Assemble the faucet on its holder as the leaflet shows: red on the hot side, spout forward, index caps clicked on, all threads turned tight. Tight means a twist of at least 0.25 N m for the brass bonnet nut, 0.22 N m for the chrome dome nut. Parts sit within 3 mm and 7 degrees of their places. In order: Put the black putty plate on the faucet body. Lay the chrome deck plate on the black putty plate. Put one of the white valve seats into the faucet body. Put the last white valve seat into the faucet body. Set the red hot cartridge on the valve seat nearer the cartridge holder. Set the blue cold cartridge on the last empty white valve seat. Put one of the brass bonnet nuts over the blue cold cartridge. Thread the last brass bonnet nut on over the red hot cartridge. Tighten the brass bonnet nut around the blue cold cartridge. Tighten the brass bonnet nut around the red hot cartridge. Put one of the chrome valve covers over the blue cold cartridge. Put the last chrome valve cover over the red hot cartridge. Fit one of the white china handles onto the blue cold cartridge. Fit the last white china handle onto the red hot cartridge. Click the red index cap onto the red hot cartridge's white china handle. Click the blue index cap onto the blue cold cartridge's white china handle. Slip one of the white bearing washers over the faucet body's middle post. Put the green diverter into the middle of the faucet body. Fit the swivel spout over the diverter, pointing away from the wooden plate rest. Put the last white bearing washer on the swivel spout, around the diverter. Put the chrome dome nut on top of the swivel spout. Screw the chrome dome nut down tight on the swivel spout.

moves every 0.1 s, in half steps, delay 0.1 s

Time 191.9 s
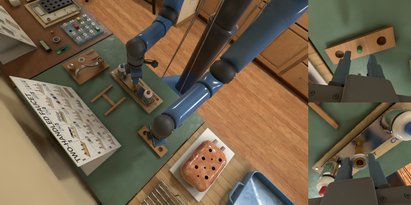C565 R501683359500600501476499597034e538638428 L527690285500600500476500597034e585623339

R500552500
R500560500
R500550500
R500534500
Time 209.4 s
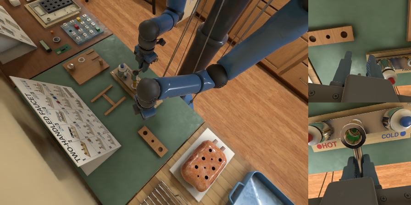C565 R510671369498600495429502570017e547639439 L512670307500600500457500590032e583630339

R502512501504500499500
R502524499507500496500
R501522498507500496500
R498516499505500497500
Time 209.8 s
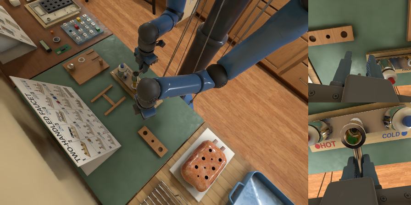C565 R511674369500600499429501570017e546640437 L512670307500600500457500590032e583630339

hold
R502500501
hold
hold
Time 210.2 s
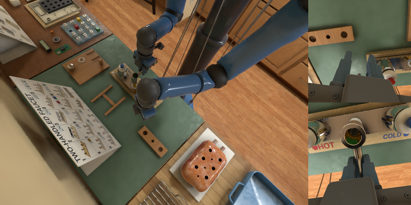C565 R510676369501600500429500570017e546640437 L512670307500600500457500590032e583630339

R500510500
R500520500
R500522500
R500516500
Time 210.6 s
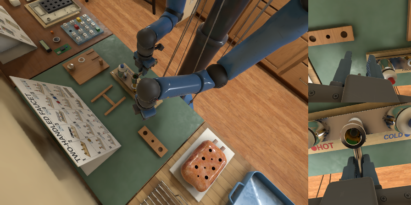C565 R510679369501600500429500570017e546639438 L512670307500600500457500590032e583630339

R500508500
hold
hold
hold
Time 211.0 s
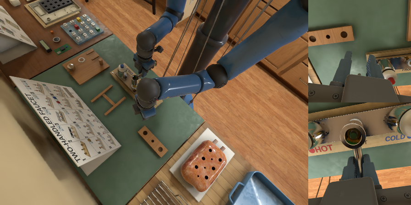C565 R510681369501600500429500570017e546639438 L512670307500600500457500590032e583630339

R502508501
R502520501
R500530500
R499536502
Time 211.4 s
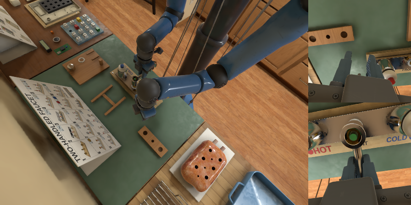C565 R510686369501600500429500570017e547639439 L512670307500600500457500590032e583630339

R500528500
R500514500
R500504500
R502500501
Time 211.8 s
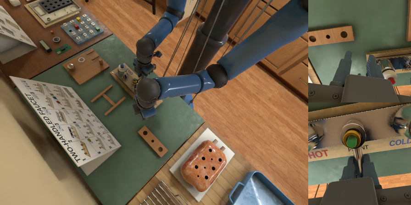C565 R510690369501600500429500570017e547639439 L512670307500600500457500590032e583630339

hold
hold
R500500500500500500523
hold
hold
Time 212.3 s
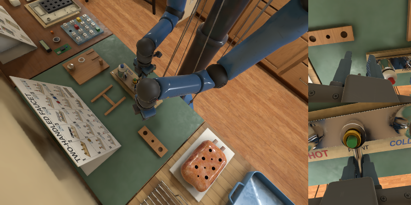C565 R510690369500600500429500570017e547639440 L512670307500600500457500590032e583630339

hold
hold
hold
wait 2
R500484500
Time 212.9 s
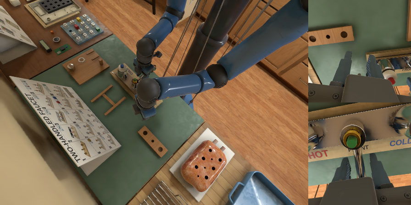C565 R510690369500600500429500570040e547639440 L512670307500600500457500590032e583630339

R500468500
R500452500
R496444501500500500514
R478448504499502502500
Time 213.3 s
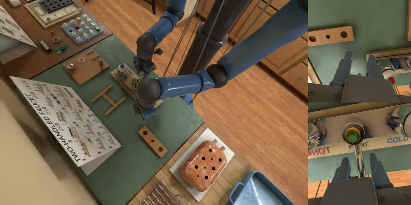C565 R510682369500600500429500570040e546639438 L512670307500600500457500590032e583630339

R455458510498506506500
R425468516496510507500
R398476521493512509500
R386486528494512507500
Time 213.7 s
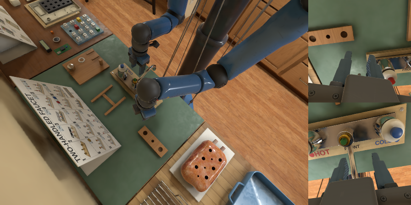C565 R498673372496600497432500574054e548641430 L512670307500600500457500590032e583630339

R383496531496510505500
R382506533499506502500
R386516536501502498500
R388524541503498497500
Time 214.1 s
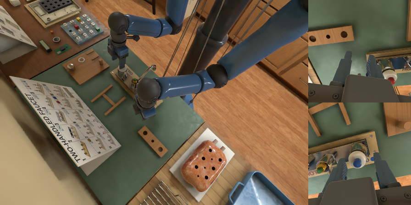C565 R472673378495600494437501578054e539643416 L512670307500600500457500590032e583630339

R392532544505496497500
R393536546505494497500
R395536547506492495500
R395536547505490497500
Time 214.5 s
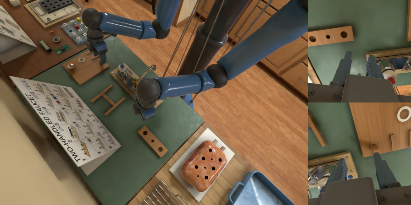C565 R449680388499600497434502575054e521643410 L512670307500600500457500590032e583630339

R396536545504490499500
R407538540504492499500
R424540532504494501500
R452536522
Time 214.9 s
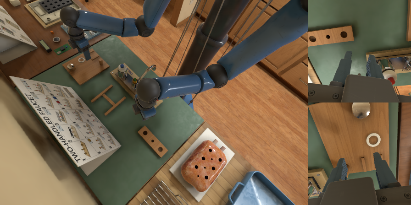C565 R427689397501600499430501571054e504638410 L512670307500600500457500590032e583630339

R478528510501498502500
R493516502
hold
hold
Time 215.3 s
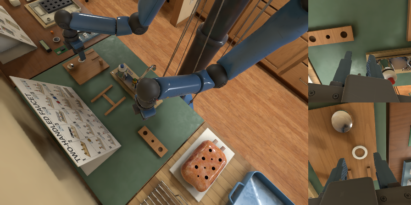C565 R423694399500600500429500570054e502638410 L512670307500600500457500590032e583630339

hold
R498522499
R498540501
R499542502
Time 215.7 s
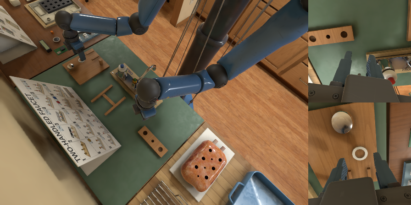C565 R422697399500600500429500570054e502638410 L512670307500600500457500590032e583630339

R500532500
R500518500
hold
hold
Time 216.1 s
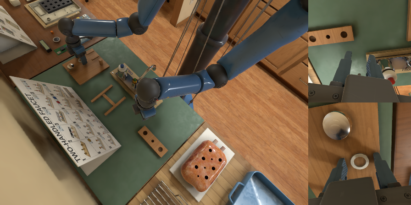C565 R422703399500600500429500570054e501637410 L512670307500600500457500590032e583630339

R500500500500500500471
hold
hold
hold
hold
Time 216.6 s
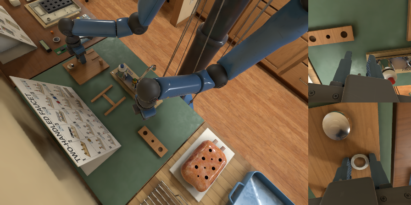C565 R422703399500600500429500570035e501637410 L512670307500600500457500590032e583630339

hold
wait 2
R502486501
R505470497
R520462487
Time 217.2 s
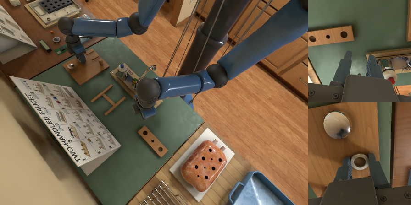C565 R423700399500600500429500570035e502638410 L512670307500600500457500590032e583630339

R540462476498498499500
R566462459498498501500
R588464446496500501500
R601464439496500501500
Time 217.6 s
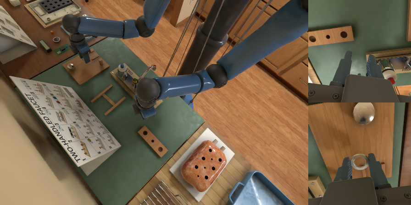C565 R436691391499600499428500570035e514641409 L512670307500600500457500590032e583630339

R603462438496498501500
R601460437
R601462437496498501500
R603466438
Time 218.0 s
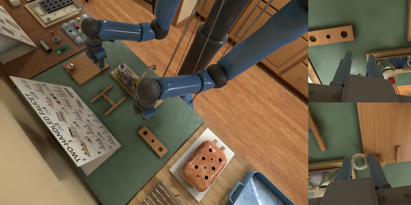C565 R458683377497600496427500569035e530643412 L512670307500600500457500590032e583630339

R605468439496500501500
R608470444496500501500
R612474449496500499500
R610478459
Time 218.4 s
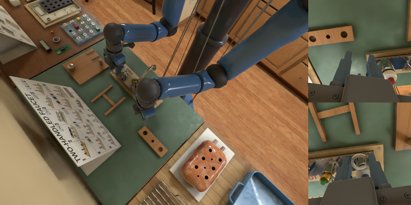C565 R482676365495600494427501569035e540643420 L512670307500600500457500590032e583630339

R599482466501502496500
R576490476
R552498484501502496500
R529504492503502497500
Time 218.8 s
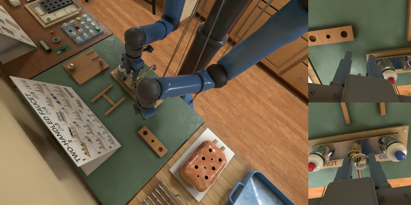C565 R499674360497600495428501570035e541642426 L512670307500600500457500590032e583630339

R516506496
R507506498501500498500
hold
hold
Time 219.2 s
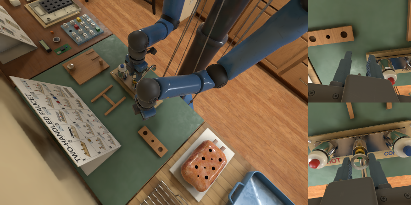C565 R501675359498600496429501570035e541642426 L512670307500600500457500590032e583630339

R500500500
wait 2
R500510500502500499500
R500520500505500497500
R500524500505500497500
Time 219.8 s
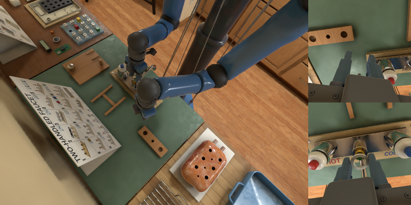C565 R501677359499600498429501570035e541642425 L512670307500600500457500590032e583630339

R500526500505500497500
R500522500
R502516501
R502508501
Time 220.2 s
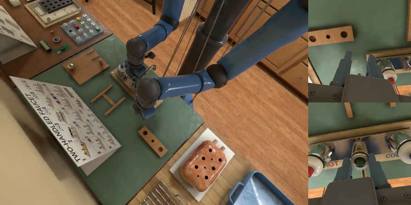C565 R501682359500600500429500570035e541642425 L512670307500600500457500590032e583630339

hold
hold
R500504500
R500510500
R500512500
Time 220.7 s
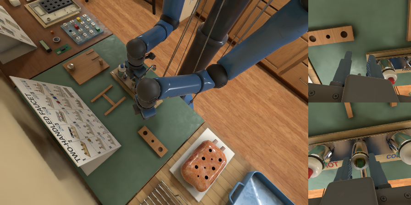C565 R501683359500600500429500570035e541642426 L512670307500600500457500590032e583630339

R500510500
R500506500
hold
hold
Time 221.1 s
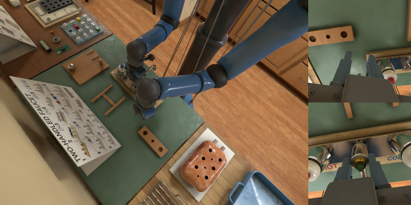C565 R501685359500600500429500570035e541642426 L512670307500600500457500590032e583630339

R500500500500500500515
hold
hold
hold
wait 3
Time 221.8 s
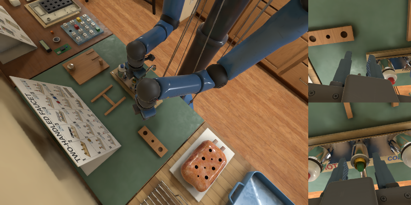C565 R501685359500600500429500570050e541642426 L512670307500600500457500590032e583630339

hold
R500484500
R499470502
R491464502498502501500
R477464502493504502504
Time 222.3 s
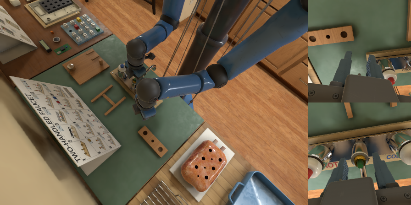C565 R500681359500600500429500570050e541642425 L512670307500600500457500590032e583630339

R447470504489506501500
R418480510487508501500
R395494518489508501500
R385504525
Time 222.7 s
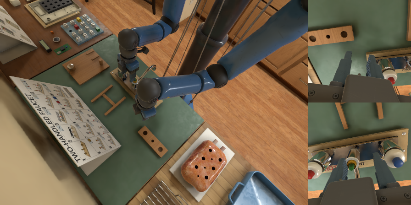C565 R487675361499600492432506573054e539643419 L512669307500600500457500590032e583630339

R380510532502500499500
R381514539509498498500
R382518541511496499500
R382520541508494500500
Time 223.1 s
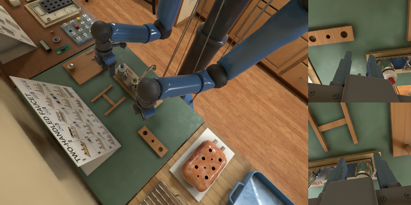C565 R461678368501600494432505573054e524643409 L512670307500600500457500590032e583630339

R383520539506496502500
R381518539503498503500
R381516537503498503500
R384516535504496501500
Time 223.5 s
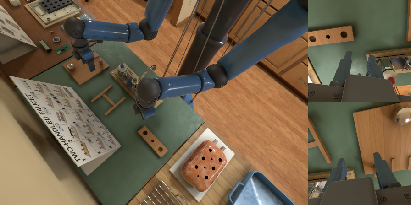C565 R435682376501600497430503572054e506639404 L512670307500600500457500590032e583630339

R397520533506496502500
R415524528
R447524518
R474522509501498502500
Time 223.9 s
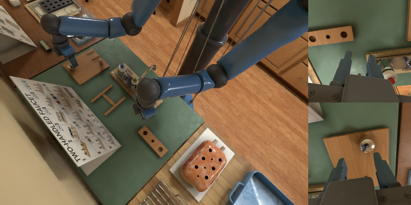C565 R414687383501600499429501571054e491632403 L512670307500600500457500590032e583630339

R493514502
hold
R501500498
hold
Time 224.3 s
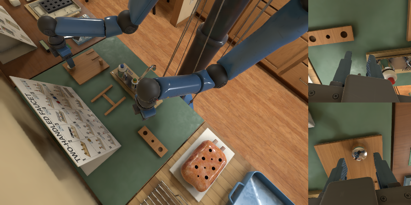C565 R413689384500600500429500570054e490632403 L512670307500600500457500590032e583630339

R500502500
R500512500
R500522500
R500536500
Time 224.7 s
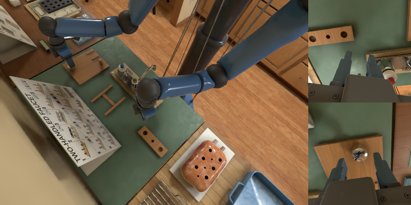C565 R412691383500600500428500570054e490632403 L512670307500600500457500590032e583630339

R500544500
R502538501
R500524500
R500512500
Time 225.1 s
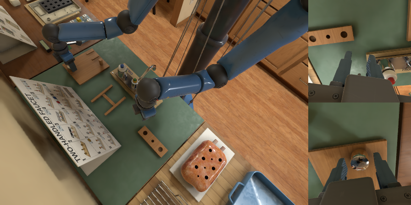C565 R413699383500600500428500570054e489631403 L512670307500600500457500590032e583630339

hold
hold
R500498500500500500471
hold
hold
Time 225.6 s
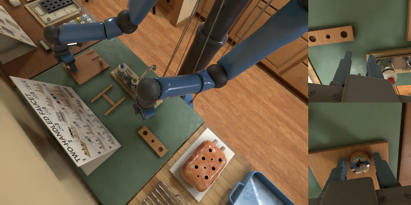C565 R412700383500600500428500570054e489631403 L512670307500600500457500590032e583630339

hold
hold
hold
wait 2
R502484501
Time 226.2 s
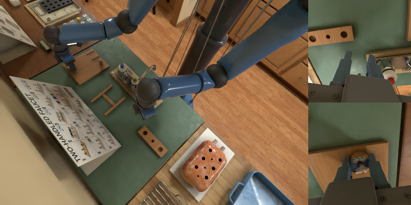C565 R412700383500600500428500570035e489631403 L512670307500600500457500590032e583630339

R504470499500496500500
R518464495500478500500
R537466488500458500500
R557470483500438500500
